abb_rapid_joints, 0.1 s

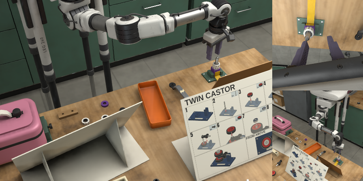R joints -6 105 -92 76 105 -92 71, 664 426 135, 0 0 -100, 19 -98 0, 44. Torso joints 587. Base. Camera 1541 -425 1055, -64 34 -69, 50 86 -3
MoveAbsJ [-6.4,104.7,-91.8,75.8,104.8,-91.8,71.1], vmax, fine, tool0;
g_MoveTo 44.4;
Set_torso [586.9];
Set_base [0.0,0.0,0.0];

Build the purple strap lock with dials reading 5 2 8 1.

MoveAbsJ [4.4,105.5,-89.5,87.5,105.7,-91.2,71.5], vmax, fine, tool0;
Set_base [-0.1,-0.1,0.0];
